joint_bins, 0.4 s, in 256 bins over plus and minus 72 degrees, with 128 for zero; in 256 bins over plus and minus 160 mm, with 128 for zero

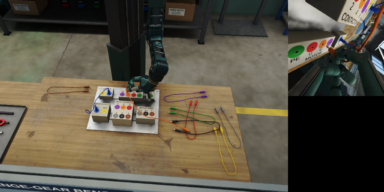R joints 49 -16 111 -19 -98 103, 69 -225 937, -77 -38 -51, -47 -21 86, 16, tips 0 29 105, 8 5 148, -8 5 149. Torso joints 833. Base. Camera 621 -827 1866, -38 51 -77, 80 60 0

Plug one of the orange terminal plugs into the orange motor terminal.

137 127 133 138 129 119 1 128 128 128 128 128 128 128 128 128 128 128 128 128
